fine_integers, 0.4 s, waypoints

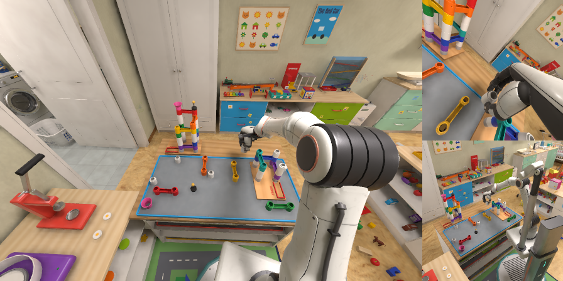R 696 193 988, 1 0 -100, 89 45 0, 30, tips 21 41 176, 33 93 178, 9 92 177, -14 61 79, -31 59 72. Base. Camera 21 184 1633, 70 24 -68, 32 -95 0
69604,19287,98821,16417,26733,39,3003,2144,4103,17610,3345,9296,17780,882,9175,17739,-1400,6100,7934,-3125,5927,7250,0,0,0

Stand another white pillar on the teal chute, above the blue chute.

71715,11554,101821,16407,26715,-71,1548,2222,5087,17373,3265,8755,17657,871,8676,17574,-1424,6067,7920,-3046,5878,7273,31,23,0
